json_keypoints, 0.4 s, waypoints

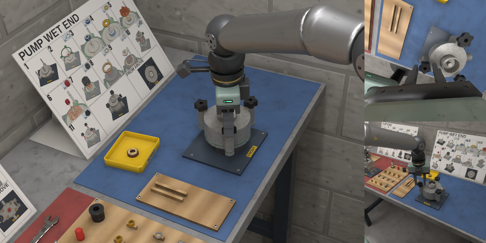R 473 -187 984, 0 0 -100, 47 -88 0, 37. Camera 71 607 1714, 43 -65 -62, -87 -49 -8
{"arm": {"points": [473.2, -186.3, 1103.7, 459.7, -161.4, 983.6, 486.6, -212.0, 983.8]}}

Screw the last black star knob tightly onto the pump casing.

{"arm": {"points": [472.2, -187.0, 1103.5, 444.2, -181.7, 983.5, 500.6, -192.4, 983.6]}}
